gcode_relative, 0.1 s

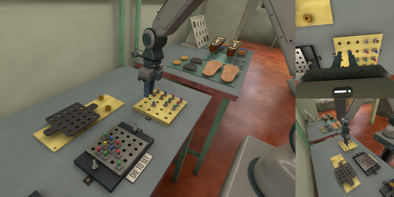R 547 -129 84, 0 0 -100, 10 -100 0, 22. Base. Camera 208 360 448, 48 -69 -55, -78 -62 9

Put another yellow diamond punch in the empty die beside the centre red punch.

G91 G1 X6.4 Y-21.0 Z-2.9
